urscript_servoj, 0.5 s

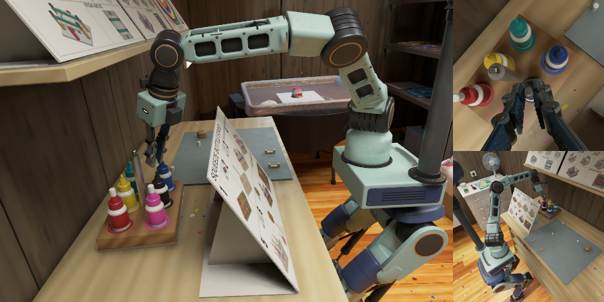R joints -56 47 -62 68 26 69 38, 645 179 1031, 31 -21 -93, -56 -83 1, 14. Torso joints 277. Base. Camera 429 877 1342, 4 -92 -40, -100 -2 -7
servoj([-0.9746, 0.8173, -1.0762, 1.1822, 0.4598, 1.2052, 0.6691])
rq_move(230)
set_torso([0.277])
set_base([0.000, 0.000, 0.0000])

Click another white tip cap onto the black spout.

servoj([-0.9779, 0.8172, -1.0728, 1.1900, 0.4611, 1.1940, 0.6692])
rq_move(248)
